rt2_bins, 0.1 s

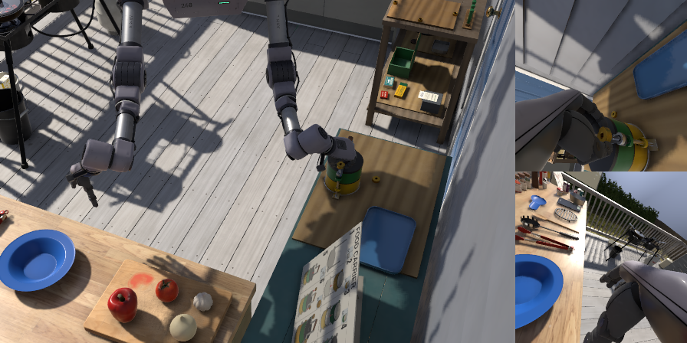R 577 -420 261, 13 -3 -99, -84 -53 -9, 96, tips 15 -12 123, 26 105 124, 5 106 125, -16 106 122, -40 102 103. L 481 396 177, -36 7 -93, -3 -100 -7, 21, tips 14 -28 125, 22 -64 125, 5 -63 125, -12 -43 56, -28 -40 51. Base. Camera 1771 -82 1500, -70 10 -71, 14 99 1

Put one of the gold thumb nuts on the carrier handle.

0 128 128 128 128 128 128 0 128 128 128 128 128 128 128 128 128 128 128 128 128 128 128 128 128 128 128 128 128 240 128 128 128 128 128 128 128 128 128 128 128 128 128 128 128 128 128 128
